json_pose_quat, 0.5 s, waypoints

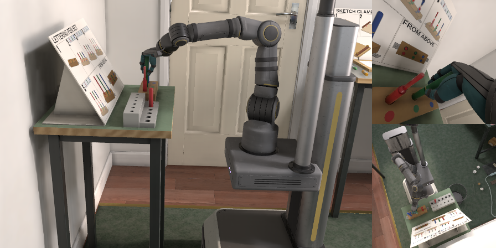R 489 -87 88, 17 -17 -97, 71 -66 24, 7, tips 12 29 103, 18 50 105, 3 46 105. Base. Camera 371 1404 472, -2 -93 -37, -100 1 4
{"arm": {"position": [0.489, -0.087, 0.088], "rotation": [0.114, 0.909, 0.398, 0.045], "gripper": 0.007, "thumb": [0.012, 0.029, 0.103], "index": [0.018, 0.050, 0.105], "middle": [0.003, 0.046, 0.105]}, "base": [0.000, 0.000, 0.000]}

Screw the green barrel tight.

{"arm": {"position": [0.490, -0.089, 0.090], "rotation": [0.067, 0.518, 0.847, 0.102], "gripper": 0.000, "thumb": [0.014, 0.039, 0.100], "index": [0.017, 0.042, 0.102], "middle": [0.004, 0.043, 0.103]}}
